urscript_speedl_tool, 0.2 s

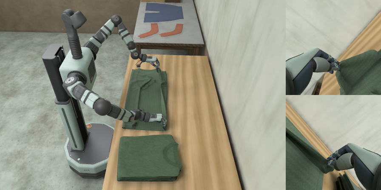R 127 1134 969, 59 80 -4, 80 -59 -5, 0, tips 12 32 105, 18 43 106, 2 41 105, -11 38 103. L 105 1045 1468, 52 85 -3, -85 52 5, 0, tips 13 -35 106, 19 -46 107, 3 -39 106, -11 -38 103. Base. Camera 1188, -1 67 74, 100 1 0

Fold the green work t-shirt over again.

speedl(in_tool([0.001, -0.030, -0.019, -0.05, 0.03, -0.03]), a=5) # right
rq_move(255) # right
set_thumb([0.000, 0.000, 0.000]) # right
set_index([0.000, 0.000, 0.000]) # right
set_middle([0.000, 0.000, 0.000]) # right
set_ring([0.000, 0.000, 0.000]) # right
speedl(in_tool([0.002, 0.121, 0.005, 0.08, 0.00, 0.00]), a=5) # left
rq_move(255) # left
set_thumb([0.000, 0.000, 0.000]) # left
set_index([0.000, 0.000, 0.000]) # left
set_middle([0.000, 0.000, 0.000]) # left
set_ring([0.000, 0.000, 0.000]) # left
set_base([0.000, 0.000, 0.00])
